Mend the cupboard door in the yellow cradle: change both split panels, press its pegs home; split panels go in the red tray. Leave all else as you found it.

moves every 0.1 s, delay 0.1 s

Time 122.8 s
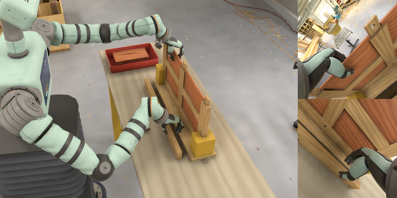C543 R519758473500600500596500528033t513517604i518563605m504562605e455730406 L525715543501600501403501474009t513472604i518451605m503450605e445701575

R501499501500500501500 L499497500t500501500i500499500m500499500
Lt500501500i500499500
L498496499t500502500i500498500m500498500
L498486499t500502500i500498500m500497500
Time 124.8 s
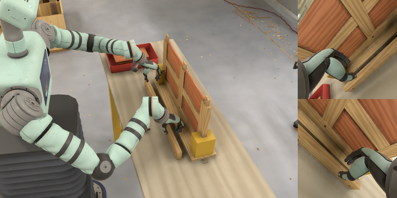C543 R520758474499600500596500528033t513517604i518563605m504562605e455729407 L499748544501600501404501473034t512484604i517437605m503438605e423721586

L498527503
L498514502
hold
hold
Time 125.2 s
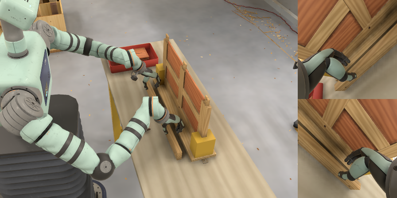C543 R520758474499600500596500528033t513517604i518563605m504562605e455729407 L498758546501600501404501473034t512484604i517437605m503438605e418726586

hold
L499498499
hold
R499499500 L500498499
hold
L499498499
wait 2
R500507499500500499500 L500508500499499501500
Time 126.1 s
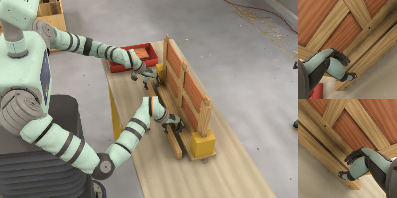C543 R520758474499600500596500528033t513517604i518563605m504562605e455729407 L499758546501600501404501473034t512484604i517437605m503438605e418726586

R500516499t500502501i500498501m500497500 L500517500t500497500i500502500m500503500
R500519499t500508501i500493501m500491500 L500520500t500491500i500508500m500509500
R499517500t500506500m500494500 L499518499t500496500i500505500m500503500
R499510500t500506499i500496499m500497499 L499510499500500500500t500494499m500502499
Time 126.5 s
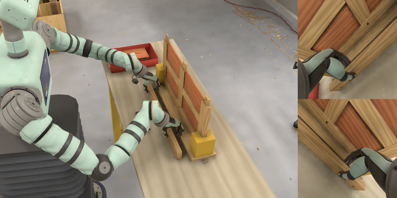C543 R520765474500600500596500528025t513520605i518559606m504558606e453732407 L499765546500600500404500472025t513479604i517442605m503443606e416729584

Rt500502500i500496500m500498500 Lt500499500i500501500m500503500
Ri500497500m500499500 Lt500497500i500504500m500505500
Rt500505499i500494499m500497500 Lt500497500
Rt500510497i500492498m500496499 L499499499t500496500i500504500m500501500
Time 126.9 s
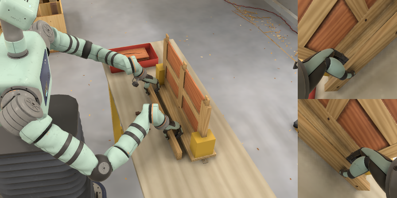C543 R520767474500600500596500528020t513523605i518555606m504555605e453732408 L499767546500600500404500472020t513477604i517444605m503445605e416729584

Rt501513496i500492497m500496498 Lt500497499i500501499m500502499
Lt501492498i500504499m500503499
Rt501513496i499491497m500496498 Lt501488496i500507498m501505498
Li500507498
R499496499 L499496500t501488497i500508498m500506498
R499485499 L499485500
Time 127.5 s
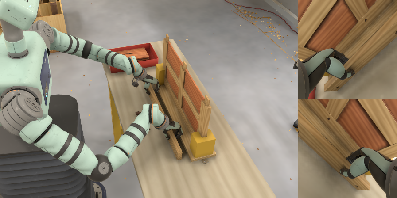C543 R520767474500600500596500528015t513525604i517553605m504553605e453732408 L499767546500600500404500472016t513474604i518446605m504446605e416729584

R499472500 L499472499m500506498
R499460499 L499460499
R499452499 L499452500
R500448500e516481503 L500448500e516479505
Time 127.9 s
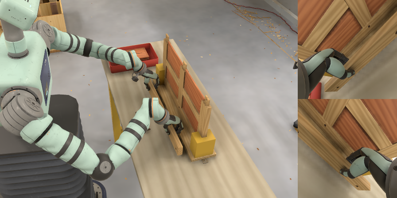C543 R520754474500600500596500528015t513525604i517553605m504553605e456728408 L499755546500600499404500472015t513475604i518447605m503447605e420724586

R501448500e517478504 L501447500e518476505
R500448500 L501447500
R500447500 L500448500
R500447500 L500448500
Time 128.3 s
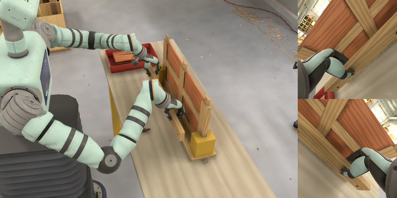C543 R520735474500600500596499528015t513525604i517553605m504553605e462721409 L499735546500600500404500472015t513475604i518447605m504447605e425717587

R500448500 L501447500
R500448500 L501447500
R500448500 L500447500
R501448500 L501447500e514464499
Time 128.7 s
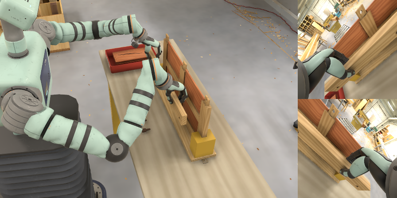C543 R521711474500600500596500528015t513525604i517553605m504553605e470706413 L500711546500600500404500472015t513475604i518447605m504447605e434698589

R504449500 L504449500e514467495
R515457504 L515456504
R527467507 L527466507
R536482510 L537482510
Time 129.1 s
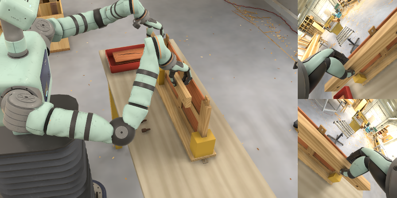C543 R525693475500600500596500528015t513525604i517553605m504553605e474694417 L504693547499600500404499472015t513475604i518447605m504447605e438688587

R539495511 L540496511
R532503509 L532504509
R521505505500500498500 L521506505
R509503502 L509503502e505507491
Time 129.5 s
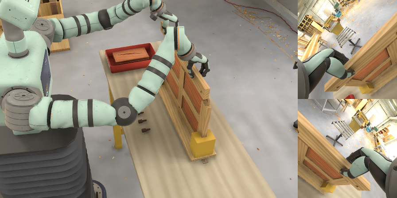C543 R542690480499600500596501528015t513525604i517553605m504553605e475683428 L521690552498600499404498472015t513475604i518447605m504447605e446686578

hold
hold
hold
hold
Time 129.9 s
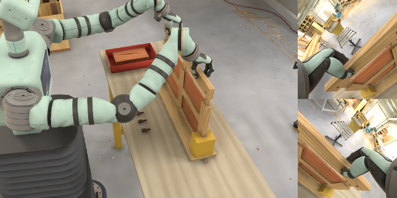C543 R543690481500600500596500528015t513525604i517553605m504553605e475683429 L522690553499600499404499472015t513475604i518447605m504447605e446687577

hold
hold
R498499499 L498498499
Lt502487496
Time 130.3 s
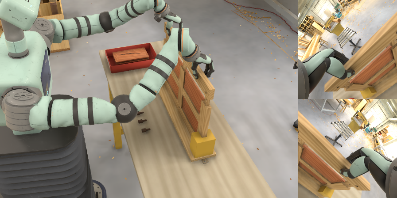C543 R544691481500600500596500528015t513525604i517553605m504553605e475683429 L523691553500600500404499472015t513475604i518447605m504447605e446688577

L498498499
hold
hold
R498500499 L498500499
R498502499 L498503499
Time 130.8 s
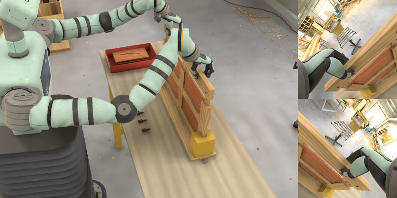C543 R544691481500600500596500528015t513525604i517553605m504553605e475684429 L523691553500600500404500472015t513475604i518447605m504447605e446688577

R498506499 L498506498
R498509499 L498509498
R498512498 L498512499
R498512499 L498512499
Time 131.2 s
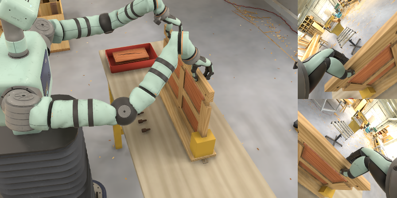C543 R544694481500600500596500528015t513525604i517553605m503553605e475686428 L522694553500600500404500472015t513475604i518447605m504447605e445690578

R498509499 L499508499
R498505499 L499504499
R498502499 L498502499
R497501499 L497502499
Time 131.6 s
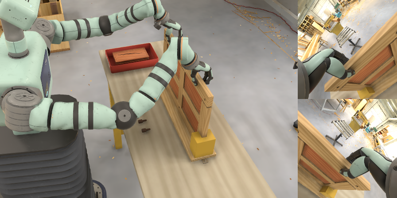C543 R544699481500600500596500528015t513525604i517553605m503553605e474689427 L523699553500600500404499472015t513475604i518447605m504447605e444693578

R497502499 L497502499
R498502499 L499502499
R499501499
R499500499
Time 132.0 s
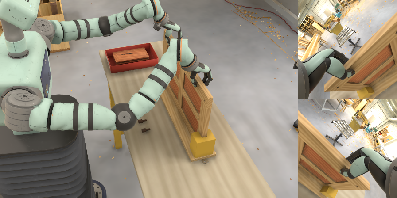C543 R543700481501600500596499528015t513525604i517553605m503553605e474690427 L522700553500600500404500472015t513475604i518447605m504447605e444694578

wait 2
Rt500506499i500495499m500498500 Lt501494498i500504499m500502499
R499499499t500501500i500500501m500499500 L499499499t501500500i500500501m500501500
Rt500499500i500501500m500501500 Lt500501500i500499500m500499500
Rt500499500i500502500m500502500 Lt500501500i500498500m500498500
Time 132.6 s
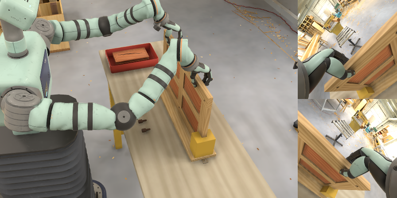C543 R543700481500600500596500528017t513524604i517554606m503554605e474690427 L522700553500600500404500472017t513476604i518446606m503446605e444694578

Rt500498500i500502500m500503500 Lt500502500i500498499m500497500
R498497499t500498500i500503500m500503500 L498497499t500502500i500497500m500497500
R498488499t500495500i500505500m500504500 L498489499t500505500i500495500m500495500
R498479499m500504500 L498480499
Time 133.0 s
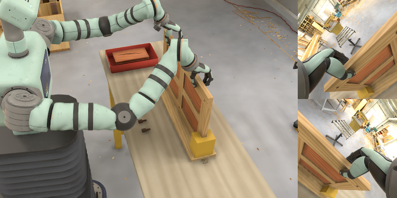C543 R543699481500600500596500528023t512521604i517557606m503557605e474689427 L522699553500600500404500472024t513479604i518443605m503443605e444693578

R498476499 L498476499m500497500
R498479499 L498477499i500498500
R498486499i501501500 L499486499
hold
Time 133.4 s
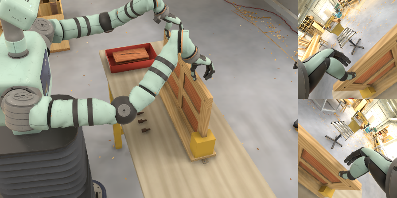C543 R543691481500600500596500528029t512518604i517560606m503560605e475684428 L522691553500600500404499472030t513482604i518440605m503440605e446688578

L499498499
hold
hold
hold
R498498498 L498497499
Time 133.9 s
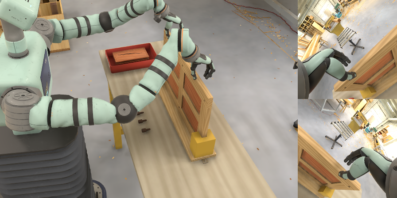C543 R543691481500600500596500528030t512518604i518561606m503560605e475684429 L522691553500600500404499472030t513482604i518439605m503440605e446688577

R498498498 L497497499
hold
R498498499
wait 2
Lt500501500i500499500
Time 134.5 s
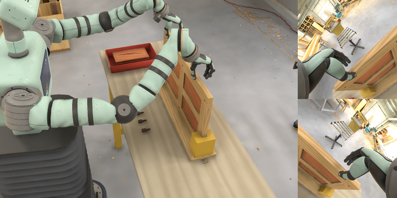C543 R543691481500600500596500528030t512518604i518561606m503560605e475684429 L522691553500600500404500472030t513482604i518439605m503440605e446688578

Lt500507501i499492501m500508495
Lt500517501i497482501m501521480
Lt500524500i496476499m501521468
Lt500522498i496480497m502514467
Lm501505479
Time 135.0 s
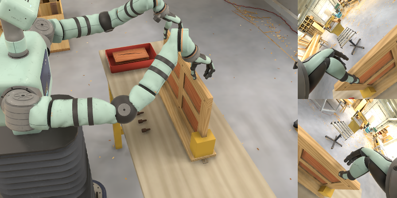C543 R543691481500600500596500528030t512518604i518561606m503560605e475684429 L522691553500600500404500472053t513504605i514416605m505462575e446688578

Lm500502488
Lm500501494
hold
hold
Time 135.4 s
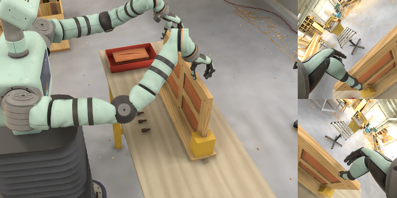C543 R543691481500600500596500528030t512518604i518561606m503560605e475684429 L522691553500600500404500472060t513510603i513411604m505464563e446688578

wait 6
Rt500497501i499504501m500498499
Rt500489501i498513501m500487491
Rt500480501i496522500m501477475
Rt501476498i496523497m502480465
Rt501481498i497516497m502489468
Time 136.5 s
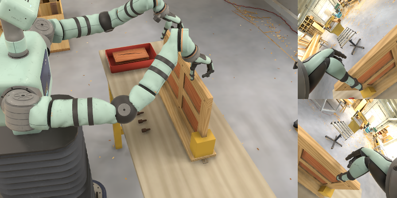C543 R543691481500600500596500528047t512500606i515582606m504539582e475684429 L522691553500600500404500472060t513510603i513411604m505464563e446688578

hold
Rt500495499
Rm500500497
hold
hold
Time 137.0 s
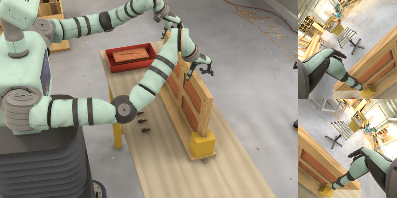C543 R543691481500600500596500528061t513489603i513589604m505537562e475684429 L522691553500600500404500472060t513510603i513411604m505464563e446688578

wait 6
R489497499499496498500t500506501i500498500 L494496495502504499500t500495501i500505501
R480495499498491496500t500512501i500493501 L489494491504509498500t500489501i500513502
R473495499497487495500t500516501i500489501 L484492487505513497500t500485501i500517502
R468496500497484495500t500513500i500486501 L481492484506516496500t500488500i500515501
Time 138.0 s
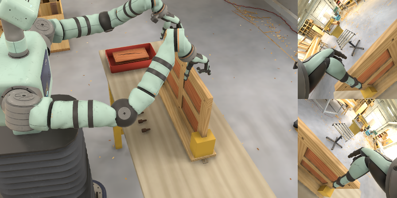C543 R538690481505600498593496536050t513497604i513584605m505537562e475688424 L519690550502600504402503481049t513503605i513420605m505464563e445688579

R466498500497484495500t499512500i499486500 L480495483506517496500t500489500i500511500
R466502500496484494500t499513500i499488500 L479499483506518497500t500488500i500510500e496511503
R466507500496483494500t500508500i500488500 L479503483507518497500t500497500i499500500e495513503
R467512500496483495500t500505500i500495500 L479506483507517497500t500493499i500505499m500500499e494515503
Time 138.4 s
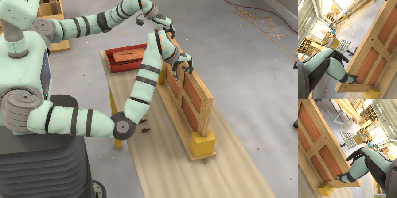C543 R524690481516599495581490558027t512513605i512568605m505537562e473697417 L511689543510599512401509507027t513489605i513435606m505464563e442693582

R468515500496483495500i500495500 L479510483507517497500t500498500i500504500m500499500
R468519501496483495500t500502500 L479514483506517497500t500497500
R469523501496483495500t501500500 L478518483506517497500t500496500i500503500
R470525501496483495500t501505499i501494499m500500499 L478522484506517497500i500504499
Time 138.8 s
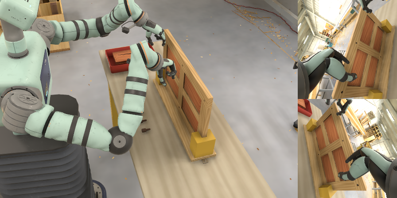C543 R513697481525597495565488575021t512516605i513562605m505536562e471704412 L504693537519597518406513530023t513486604i513438606m505463562e439698583

R472528501497483494500t500501500i500498500m499500500 L480526484507517497500t500491499i500509498m500500498e488530498
R474532502497484494500t500506499i500494499m500500499 L480529484507517497500t499500500i500501500m500501500e486533496
R475534503496484494500t500500501i500502500m500500501 L480533484506517497500t500496499i500504499m500501499e482535496
R477536503496483494500i500502500 L481537484506517497500t500502501i500496501m500500501
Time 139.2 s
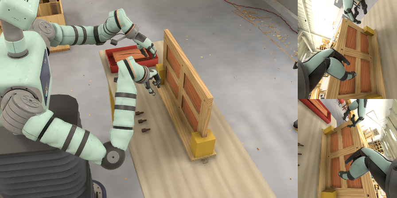C543 R501709482535594497543487589016t513518604i513558605m505536562e464717407 L495705531529593522417513555014t513480604i513444604m505463561e433711583

R479538503496483494500e475532492 L482541485507517497500
R481540504496484494500t500499500e473530493 L483544485507517497500
R484542504496484495500e473526492 L484547486506517496500t500501500
R486544505497484494500e474523491 L486549487506517496500
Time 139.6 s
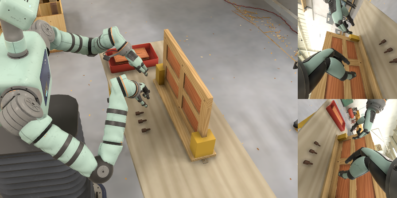C543 R493727484544590501519489598017t513518605i513560605m505536563e453731404 L488723524539589522435510575017t513482605i513440605m505463562e422726581

R488545506497483494500e476520491 L487550488506516497500
R492546506496483494500 L489550488506515497500
R495546506496484494500 L491551489505514497500
R497546507497485494500 L492550491505513497500
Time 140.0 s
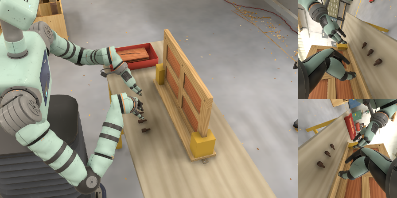C543 R488749487551585509490495599018t513518605i513560605m505536563e441741399 L483748518550585519458505591018t513482605i513440605m505463562e405739579

R498538506498487495500 L493541493504511497500
R499527504498490496500 L495529494503508498500
R500513502 L497515497502505499500
R500503500500498499500 L498504499
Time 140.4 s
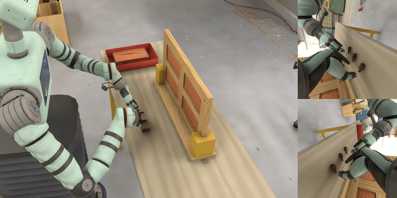C543 R488764490555582515473500596018t513518605i513560605m505536563e439742398 L481763515555582516471501596018t513482605i513440605m505463562e400741579

hold
R499498499500500500500
R499498500
hold
L500498500
